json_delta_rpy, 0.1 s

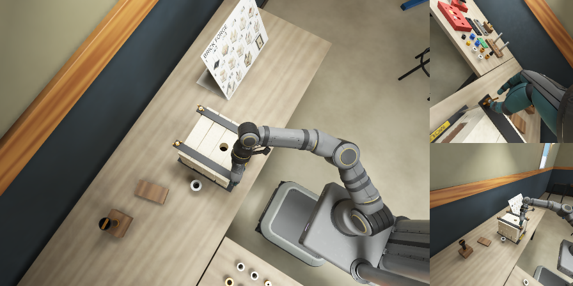R 529 115 258, 0 0 -100, -18 98 0, 11, tips 13 23 105, 13 56 105, 6 37 62. Base. Camera 522 282 1243, 14 -23 -96, -86 -51 0

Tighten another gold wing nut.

{"arm": {"grip": 0.15}}
